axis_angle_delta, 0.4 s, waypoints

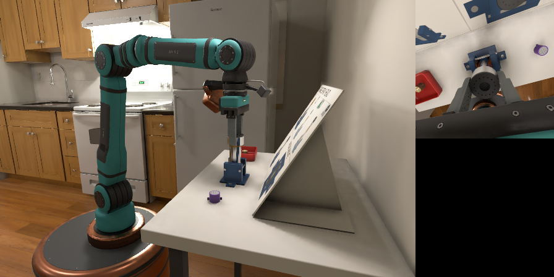R 604 -364 123, 0 0 -100, -36 -93 0, 45. Camera 566 -1076 285, -6 97 -22, 100 5 -2

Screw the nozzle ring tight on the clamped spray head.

position: 0.0 0.0 0.0; rotation: 0.44 0.39 -0.81 0.1; gripper: 6.0
